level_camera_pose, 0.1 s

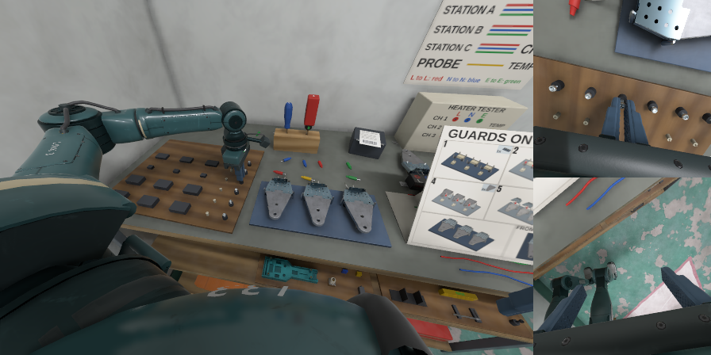R 434 341 36, 0 100 0, 87 0 -49, 110. L -88 407 445, 0 100 1, -21 1 -98, 8. Base. Head 29 43. Camera 451, 0 68 73, 100 0 0
R608585259500600500587500451110 L478602361500600501479501402008 B500500500 E500500

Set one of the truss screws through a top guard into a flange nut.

L480595361500600501479501402000
